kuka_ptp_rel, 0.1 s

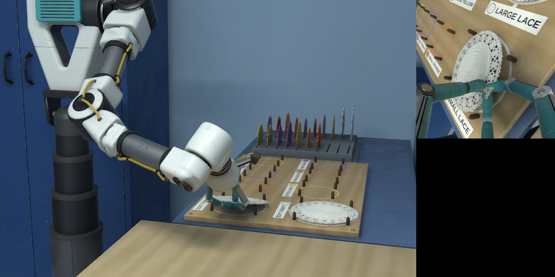R joints -50 -3 101 68 -85 104 -113, -199 -548 824, 75 0 -66, -66 0 -75, 1, tips 0 -6 199, 4 6 200, -5 6 199. Torso joints 387. Base. Camera -1578 -878 1300, 94 27 -22, 28 -96 0

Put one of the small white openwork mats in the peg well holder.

PTP_REL {A1 0.05, A2 0.02, A3 -0.13, A4 -0.10, A5 -0.02, A6 -0.14, A7 -0.10}
SET_thumb({thumb_x 0.0, thumb_y -1.3, thumb_z -0.9})
SET_index({index_x 1.3, index_y 0.9, index_z -0.6})
SET_middle({middle_x -1.2, middle_y 0.8, middle_z -0.7})
